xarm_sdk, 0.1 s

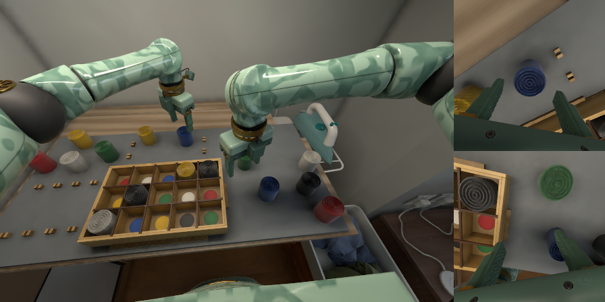R 385 -74 132, 0 0 -100, 42 -91 0, 72. L 595 108 111, 0 1 -100, -71 -71 -1, 72. Base. Camera 133 -7 491, 64 -6 -76, -9 -100 0
right.set_servo_cartesian([384.7, -73.7, 131.7, 179.9, 0.3, 25.1])
right.set_gripper_position(556)
left.set_servo_cartesian([595.2, 108.0, 110.7, -179.6, 0.7, -44.9])
left.set_gripper_position(559)
base.move(0.0, 0.0, 0.0)

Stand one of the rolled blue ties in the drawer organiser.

right.set_servo_cartesian([384.7, -73.3, 131.7, 179.9, 0.3, 25.0])
left.set_servo_cartesian([594.8, 106.5, 110.3, -179.7, 0.5, -44.8])
base.move(0.0, 0.1, 0.0)
